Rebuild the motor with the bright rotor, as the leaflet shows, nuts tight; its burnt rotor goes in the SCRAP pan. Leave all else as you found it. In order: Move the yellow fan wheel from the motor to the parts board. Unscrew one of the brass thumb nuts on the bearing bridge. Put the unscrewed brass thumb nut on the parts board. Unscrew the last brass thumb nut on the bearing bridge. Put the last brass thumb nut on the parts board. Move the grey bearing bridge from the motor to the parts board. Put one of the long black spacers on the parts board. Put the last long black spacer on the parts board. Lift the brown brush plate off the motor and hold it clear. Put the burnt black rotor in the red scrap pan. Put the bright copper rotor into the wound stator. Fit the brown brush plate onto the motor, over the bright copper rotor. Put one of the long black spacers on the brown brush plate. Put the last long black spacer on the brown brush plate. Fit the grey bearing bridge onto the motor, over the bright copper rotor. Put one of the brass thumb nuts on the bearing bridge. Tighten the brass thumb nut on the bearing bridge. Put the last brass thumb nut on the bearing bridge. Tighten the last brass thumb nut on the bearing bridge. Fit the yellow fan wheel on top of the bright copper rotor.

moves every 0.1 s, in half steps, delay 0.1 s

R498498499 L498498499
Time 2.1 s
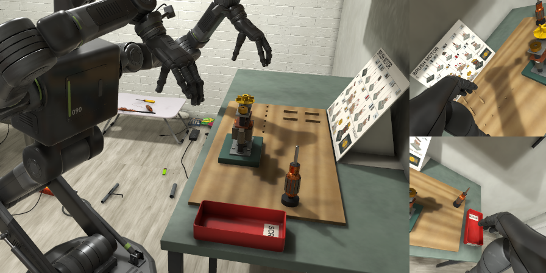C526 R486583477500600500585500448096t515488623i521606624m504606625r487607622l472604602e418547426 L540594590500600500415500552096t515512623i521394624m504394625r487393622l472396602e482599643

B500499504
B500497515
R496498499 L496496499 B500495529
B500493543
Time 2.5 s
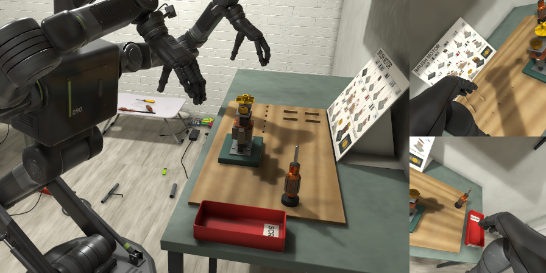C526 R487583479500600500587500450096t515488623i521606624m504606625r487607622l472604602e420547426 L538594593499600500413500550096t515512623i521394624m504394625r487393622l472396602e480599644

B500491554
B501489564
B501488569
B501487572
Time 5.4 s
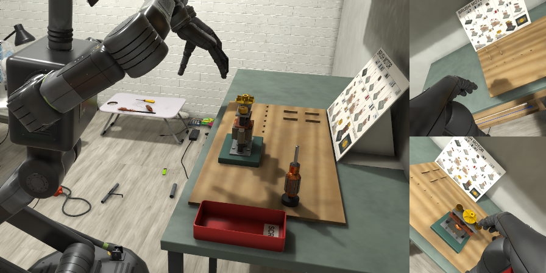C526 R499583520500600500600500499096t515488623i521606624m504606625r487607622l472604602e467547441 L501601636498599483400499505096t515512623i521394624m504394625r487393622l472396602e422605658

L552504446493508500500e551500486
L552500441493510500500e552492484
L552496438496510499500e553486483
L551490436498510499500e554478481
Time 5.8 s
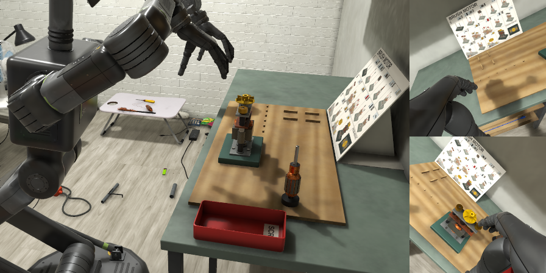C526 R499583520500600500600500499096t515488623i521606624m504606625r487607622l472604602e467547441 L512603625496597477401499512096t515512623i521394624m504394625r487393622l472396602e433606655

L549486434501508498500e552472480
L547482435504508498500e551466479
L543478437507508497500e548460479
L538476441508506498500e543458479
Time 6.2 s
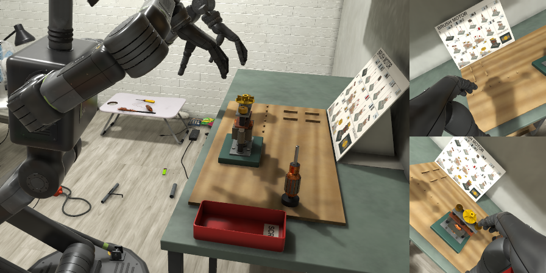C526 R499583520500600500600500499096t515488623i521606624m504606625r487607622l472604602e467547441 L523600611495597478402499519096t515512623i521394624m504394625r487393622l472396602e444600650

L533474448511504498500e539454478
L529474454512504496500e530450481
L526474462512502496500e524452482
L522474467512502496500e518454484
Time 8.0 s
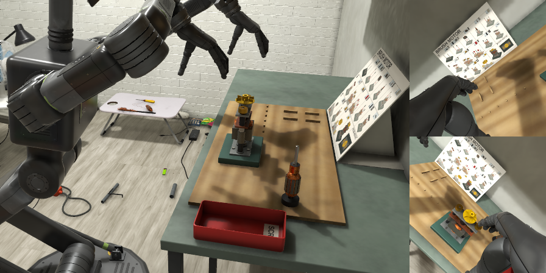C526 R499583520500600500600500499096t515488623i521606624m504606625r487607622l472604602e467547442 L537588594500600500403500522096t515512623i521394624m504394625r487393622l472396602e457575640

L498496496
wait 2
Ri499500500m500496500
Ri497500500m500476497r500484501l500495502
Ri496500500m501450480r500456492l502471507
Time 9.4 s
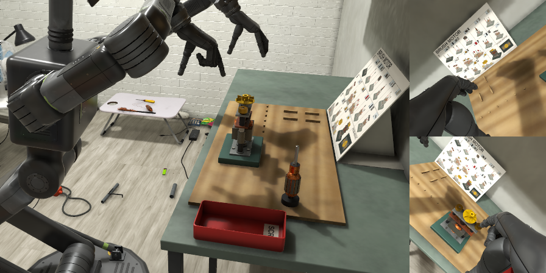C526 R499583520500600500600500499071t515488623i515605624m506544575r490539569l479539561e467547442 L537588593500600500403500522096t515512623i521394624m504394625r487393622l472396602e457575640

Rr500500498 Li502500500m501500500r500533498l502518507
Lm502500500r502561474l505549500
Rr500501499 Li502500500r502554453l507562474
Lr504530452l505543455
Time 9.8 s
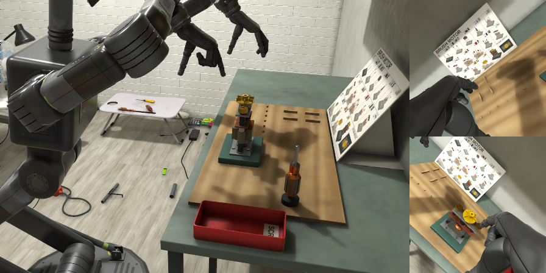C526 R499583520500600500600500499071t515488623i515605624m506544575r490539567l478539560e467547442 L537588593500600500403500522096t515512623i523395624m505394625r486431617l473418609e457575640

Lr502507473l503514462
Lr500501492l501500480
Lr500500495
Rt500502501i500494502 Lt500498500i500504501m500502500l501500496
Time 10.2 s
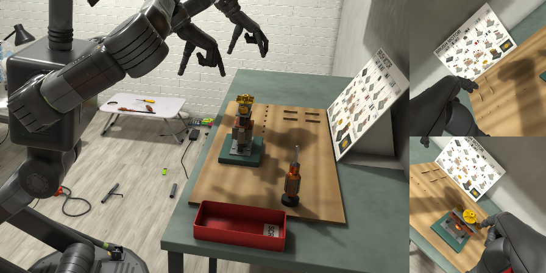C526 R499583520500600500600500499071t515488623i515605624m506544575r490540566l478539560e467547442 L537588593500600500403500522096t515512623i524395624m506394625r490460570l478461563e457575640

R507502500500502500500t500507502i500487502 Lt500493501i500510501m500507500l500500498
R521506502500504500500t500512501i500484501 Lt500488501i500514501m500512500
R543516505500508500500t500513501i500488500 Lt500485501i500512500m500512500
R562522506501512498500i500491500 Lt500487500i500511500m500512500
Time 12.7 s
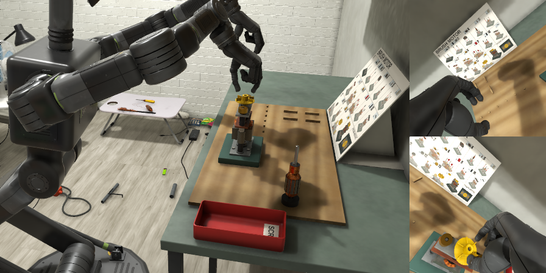C526 R531596524500600500598500479016t515524624i515569625m506543575r490540566l479539560e476556455 L537588593500600500403500522036t515479624i524428626m506428625r490460566l479461559e457575640

R498522499500496500500
R497524498
R497516498
R498508499
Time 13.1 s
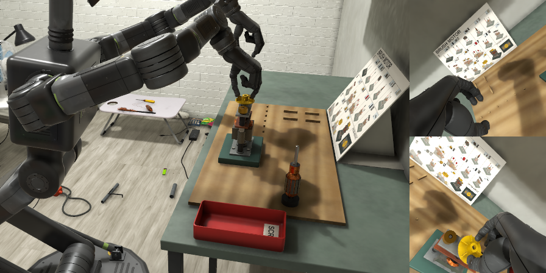C526 R531600524500600500598500482016t515524624i515569625m506543575r490540566l479539560e477558454 L537588593500600500403500522036t515479624i524428626m506428625r490460566l479461559e457575640

hold
hold
Rt500503500i500498500
Rt500505500i500496500
Rt500505500i500495500
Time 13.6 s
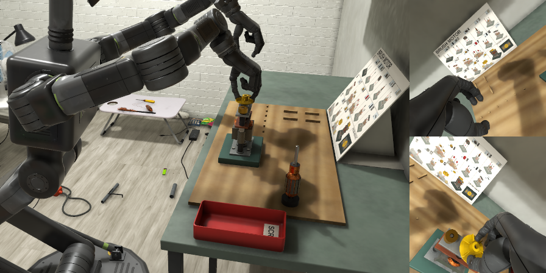C526 R531601524500600500598500482015t515526624i515568625m506543575r490540566l479539560e477558454 L537588593500600500403500522036t515479624i524428626m506428625r490460566l479461559e457575640

Rt500505500i500495500
R497498498t500504500i500495500
Rt500504500i501495500
Rt500505500i501495500
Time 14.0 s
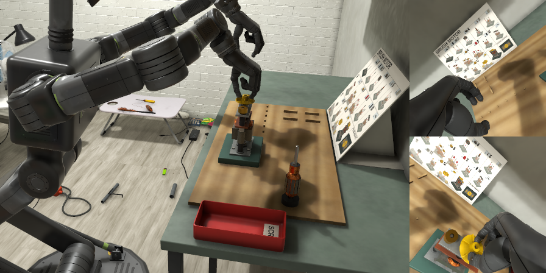C526 R531601524500600500598500482007t515530624i515563626m506543575r490540566l479539560e477558454 L537588593500600500403500522036t515479624i524428626m506428625r490460566l479461559e457575640

Rt500501500i500498500
Rt500506498i501493498m500500499r500500499l500500499
Rt501511496i502488496m500500497r500500497l500500497
Rt501515495i502485495l501500497
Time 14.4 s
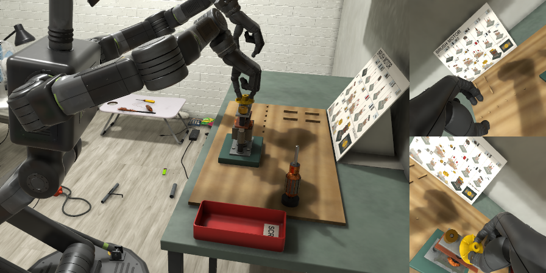C526 R531601524500600500598500482005t515532625i516561626m506543574r490540566l479539559e477558454 L537588593500600500403500522036t515479624i524428626m506428625r490460566l479461559e457575640

Ri502486495m500500497r500500497
Rt501515496i502485495m500500497r500500497l501501497
Rm500500497
Rm500500497r500500497
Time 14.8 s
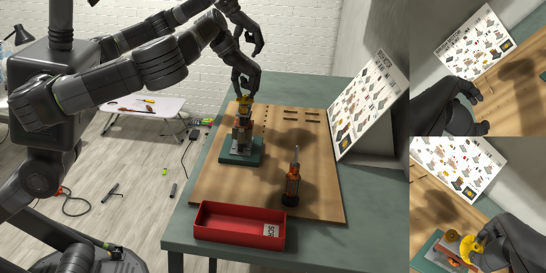C526 R531601524500600500598500482004t515533624i515560626m507544570r490540561l479540555e477558454 L537588593500600500403500522036t515479624i524428626m506428625r490460566l479461559e457575640

R498496499m500500497r500500497l500500498
R498484499
R498466496m500500497r500501497l500500498 L498498496
R493444488 L496498485500498500500
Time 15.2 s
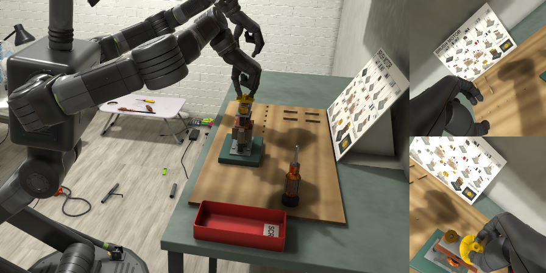C526 R531600524500600500598500482004t515533624i515560626m507544567r490540559l479540553e477558454 L537588593500600500403500522036t515479624i524428626m506428625r490460566l479461559e457575640

R488436475m500500497l500501498 L495500468501496498500
R475458444 L494504441503492499500
R465490416500502500500m500501498r500501499l500501499 L495508419502488501500
R462520406 L493510403500488500500t500499500
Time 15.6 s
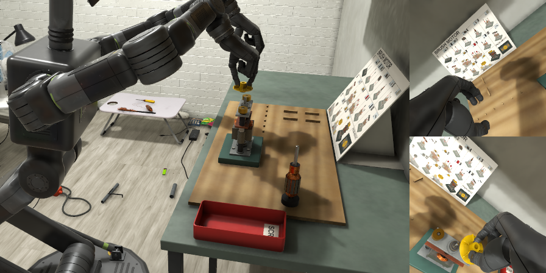C526 R527590516500600500598500481004t515533624i515560626m507544564r490541557l478541551e474554449 L536589585500600500402500518036t515479624i524428626m506428625r490460566l479461559e460575638

R463540412 L493510396500486500500e539486454
R470564434r499502499l500501500 L492510398500486500500e538480448
R478582451 L492510398500486500500
R484594467 L492510398500486500500
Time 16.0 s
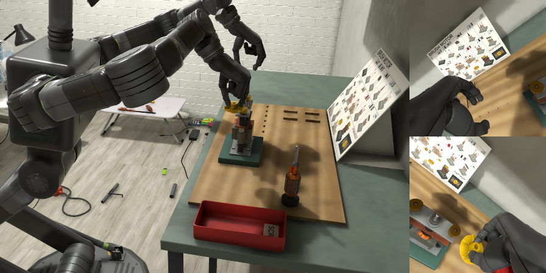C526 R520603499500600500598500481005t515533624i515560626m507545563r490543556l478542551e468560429 L535591561500600500400500507035t515478624i524428626m506428625r490460566l479461559e470571625

R486602474 L492514398500486500500
R488598475500502500500 L494512406500486500500
R487596477 L493514418500488500500
R489592480 L493512439500492500500e520492449
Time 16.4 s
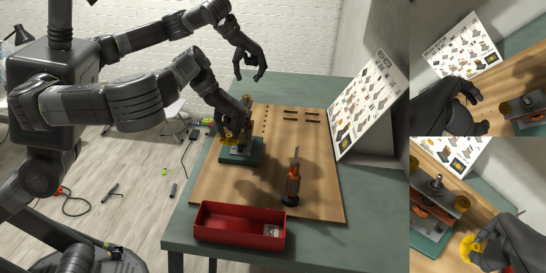C526 R518622494500600500598500480005t515533624i515560626m507545563r490543556l478542551e468568424 L534595543499600500400499498035t515478624i524428626m506428625r490460566l479461559e476570613

R490584486e501538488 L495510461501494498500e513494470
R494562491 L497504483
R498536499 L498498496498500499500
R497518501
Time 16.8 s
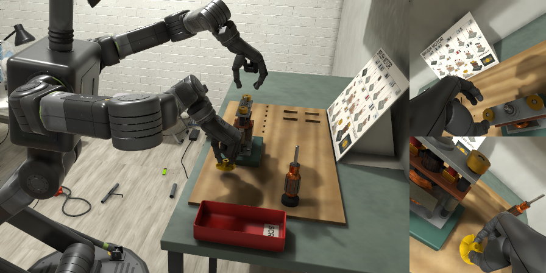C526 R516638491500600500598500480005t515533624i515560626m507545563r490543556l478542551e468576421 L533597535500600501400500494035t515478624i524428626m506428625r490460566l479461559e479568605

hold
hold
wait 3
R499498504 L499498504
hold
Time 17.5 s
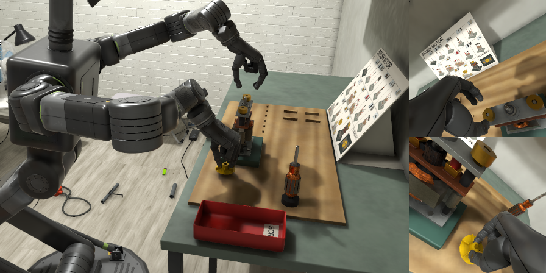C526 R516640491500600500598500480005t515533624i515560626m507545563r490543556l478542551e468578421 L533597536500600500400500494035t515478624i524428626m506428625r490460566l479461559e479569605

L498498503
hold
hold
R497504501 L497510501t500499500i500501500m500501500
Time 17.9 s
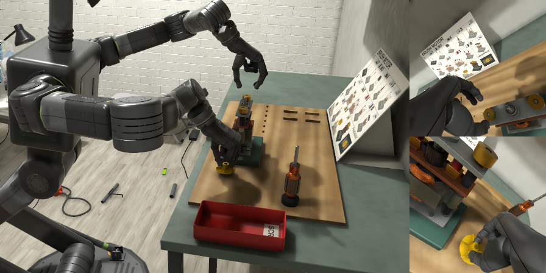C526 R517640491500600500598500480005t515533624i515560626m507545563r490543556l478542551e469578421 L533597536500600500400500494035t515478624i524428626m506428625r490460566l479461559e479569606

R497510501501500498500t502511497i502489497 L496522502t500494499i500504499m500502500
R497508501t501504499i501496499 L496532502t500499500i500501500m500501500
Rt500499500i500501500 L499534502
Rt500499500 L497530501
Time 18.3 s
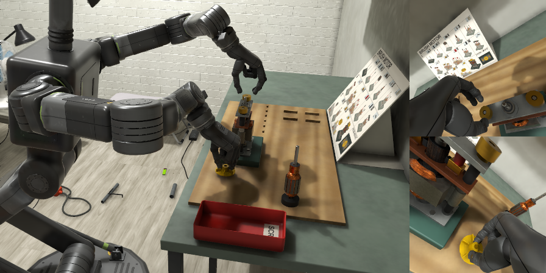C526 R516642491500600501598500480006t515532625i516561626m507545563r490543556l478542551e469579421 L533602536500600500400500494031t515476624i524430625m506429625r490460566l479461559e479571607

R499498502t500498500i500502500 L495522504t500499500i500501500m500501500
Rt500498500i500502500 L485510519t500493499i499504499m500503499
R497496501t500494500i500505500m500500502r500499501l500499501 L479502534t500499500i500501500m500501500
R497482501t500492499i499508499m500500504r500499502l500500503 L503496531t500492498i499505499m500504499r500500499l500500499
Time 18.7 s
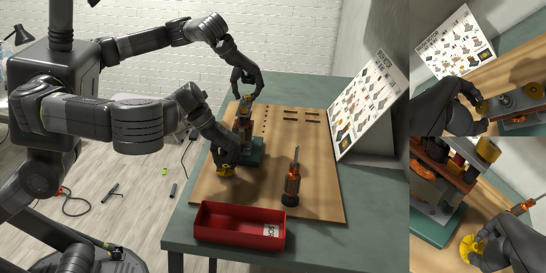C526 R516641491500600501598500480011t515529625i516564626m507545563r490543556l478542551e469579421 L531606540500600500400500494028t515473624i524429626m506431624r490460566l479461559e478574611

R497464498t500494499i499506499m500500505r500498506l500499504 L532496510t500503501i500502500m500500501r500499500l501500500e503498492
R491450477t500498500i500502500m500498508r500499504l501498506 L533496462m500499501e517490454
R483442450m499499507r500499507 L513498427r500500501l500500501e523492434
R475446423i500499500m500499504l501500502 L479498435e514496459
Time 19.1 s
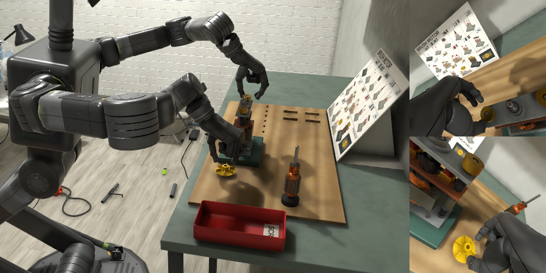C526 R515634489501600501598500480018t515523624i515570625m507543571r490541561l478540556e467576419 L536606537499600501400500494033t508479624i524431625m506431625r490459566l479461559e479574608

R471454408t500501500m500500502r500499503l500500502 L457496471t510493500e501496496
R467458403499500502500r500500502 L463496533t503497499e486498539
R465458409 L484496574t500499500
R469460418l501499501 L514498568t499500500m499505499
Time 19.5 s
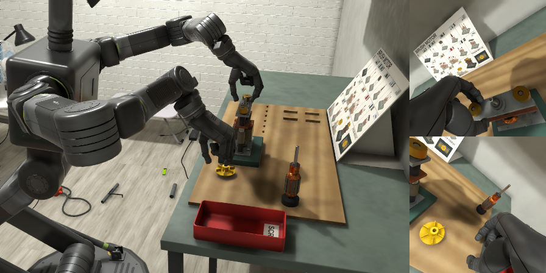C526 R509624469500600501598500480017t515524624i515569625m507543573r490540566l478540559e451574404 L531606535501600501400501495033t516475624i524430626m507425627r490460566l479461560e480573606

R471464425 L536500529m499505499
R478474439 L534498468m500501500
R488484458 L513498427
R493490478 L481498439500500500500
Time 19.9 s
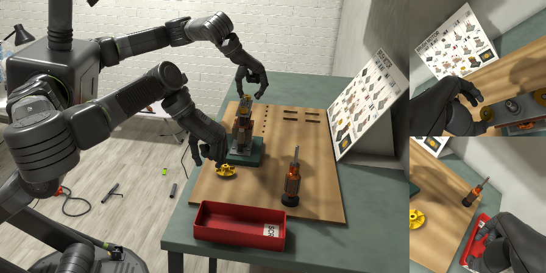C526 R503618454500600501598500480017t515524624i515569625m507543574r490540566l479539560e434577393 L536606535500600501400500494036t510482625i524431626m506431626r490460566l479461560e480574605

L460498477t507493500
L463498537t502498500e484498545
L483496575e475500565
L514498568t499500500
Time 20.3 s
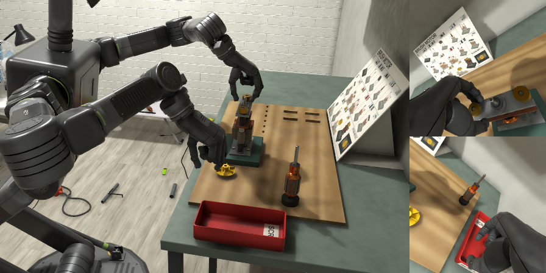C526 R503618452500600501598500480017t515524624i515569625m507543574r490540566l479539560e433577393 L531606535500600500400500495033t516475625i524430626m507425627r490460566l479461560e480573606

R498496503 L535498526m499504499
L532500466
L513500427
L481498439
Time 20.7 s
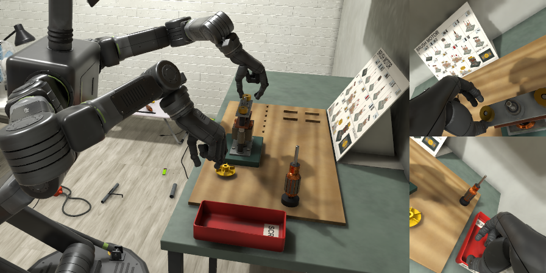C526 R503617453500600500598500480017t515524624i515569625m507543574r490540566l479539560e433577393 L536606537499600500400499494034t509480625i524431626m506431626r490460566l479461560e479574608

L460496477t507493500
L463496537t502498500m500499500e485494540
L483496575
L514500568m499505499
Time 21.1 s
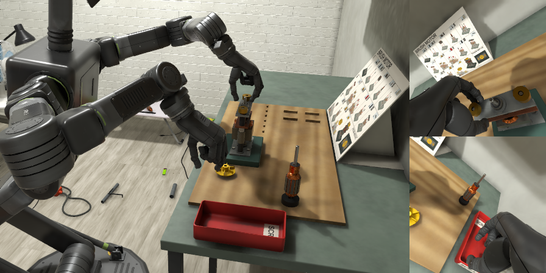C526 R503618452500600501598500480017t515524624i515569625m507543574r490540566l479539560e433577393 L531606535500600501400500495033t515475625i524430626m507425627r490460566l479461560e480573606

L535498526m500504499
L532498466
L513498427
L481498439
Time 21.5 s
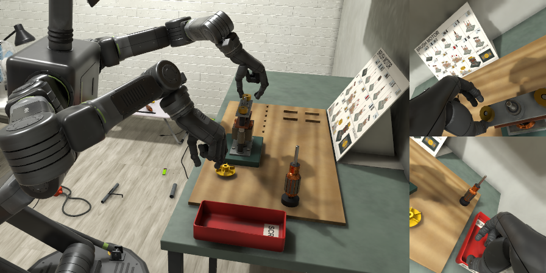C526 R503617453500600500598500480017t515524624i515569625m507543574r490540566l479539560e433577393 L536606537499600500400499494034t509480625i524431626m506431625r490460566l479461560e479574608

L460498477t506493499
L463498537t502498499e484498545
L483496578e475500565
L515498571t500501500
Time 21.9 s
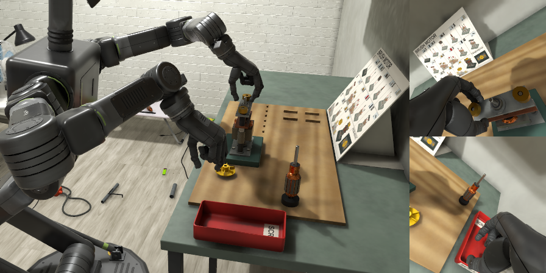C526 R503618452500600501598500480017t515524624i515569625m507543574r490540566l479539560e433577393 L531606535500600500400500495033t516475624i524430626m507425627r490460566l479461560e480573606

L535498526
L532500464
L513500427
L481498439
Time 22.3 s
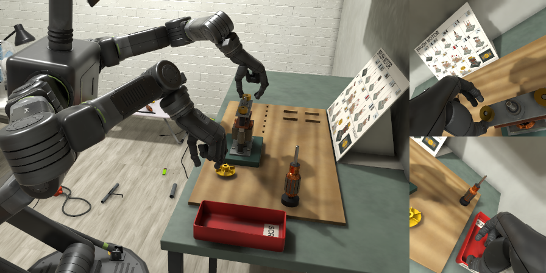C526 R503617453500600500598500480017t515524624i515569625m507543574r490540566l479539560e433577393 L536606537499600500400499494034t510480624i524431626m506431625r490460566l479461560e479574608

L459496479t505493500
L461496539t501497500e485494540
L479496577t500499500
L491500566
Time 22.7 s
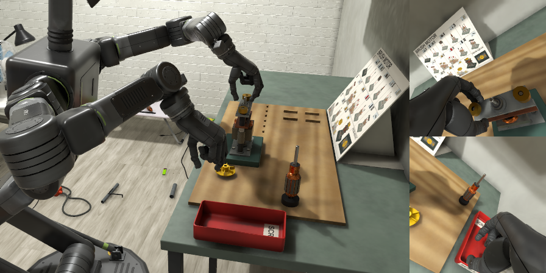C526 R503618452500600501598500480017t515524624i515569625m507543574r490540566l479539560e433577393 L530605535500600500400500495033t515475624i524430626m507425627r490460566l479461560e480573606

hold
L495498504i499507499
hold
Li499505499
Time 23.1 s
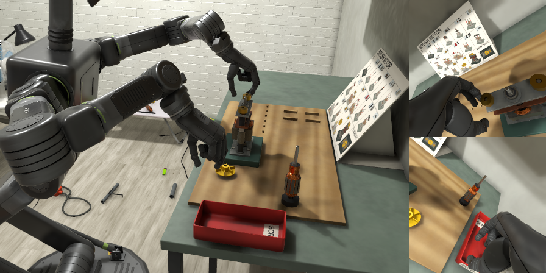C526 R503617453500600500598500480017t515524624i515569625m507543574r490540566l479539560e433577393 L530606541500600500400500494030t515475624i524429626m506431625r490460566l479461560e477574613

hold
L509498501i500505499
L532498503
L540498481
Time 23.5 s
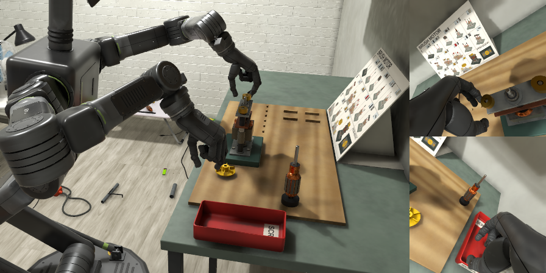C526 R503617453500600500598500480017t515524624i515569625m507543574r490540566l479539560e433577393 L532606541500600500400500494028t515475624i523433625m506431625r490460566l479461560e477574612

L527498443i500499500
L497498433i500497500
L467498456t507494500e506490477
L458498508
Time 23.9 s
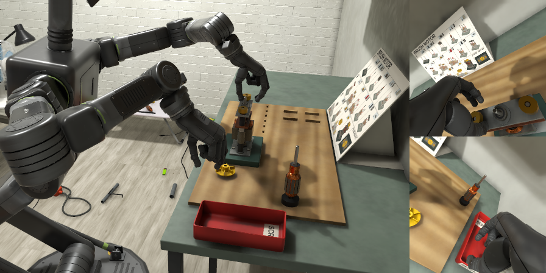C526 R503617453500600500598500480017t515524624i515569625m507543574r490540566l479539560e433577393 L535606531499600500400499494031t514478625i523432625m506431625r490460566l479461560e481574603

L469496564t501499500
L499496577m500501500
L528498551m499507498
L537498496i499505500
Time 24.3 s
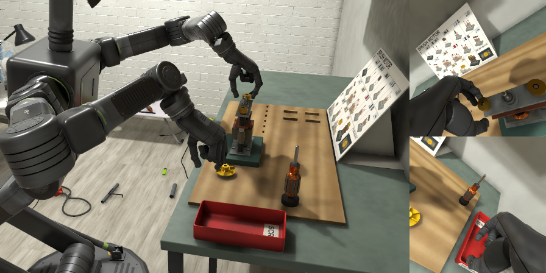C526 R503617453500600500598500480017t515524624i515569625m507543574r490540566l479539560e433577393 L532606541500600500400500494031t515475625i524429625m507430626r490460566l479461560e478574611

L524498439i500501500m499500500
L498500428m500499500e519488440
L467498453
L459496511t503496499
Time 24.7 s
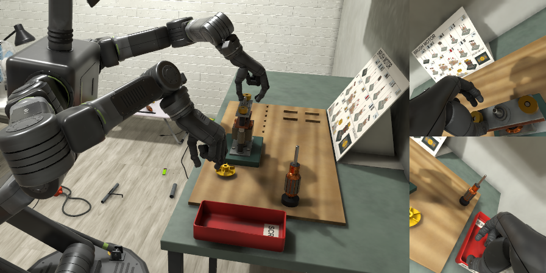C526 R503617453500600500598500480017t515524624i515569625m507543574r490540566l479539560e433577393 L535606531499600501400499494032t514478625i524431625m506431625r490460566l479461560e481573603

L469496564
L499498577
L528500551t499500500m499507499
L538498497i499505500
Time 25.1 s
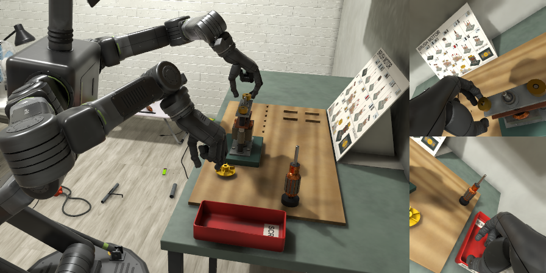C526 R503617453500600500598500480017t515524624i515569625m507543574r490540566l479539560e433577393 L532606541500600500400500494031t516475624i524429625m507430625r490460566l479461560e478574611

L526496440i500501500m500501500
L495498429e519486440
L465498452t508495500m500499500
L458498508t505495500
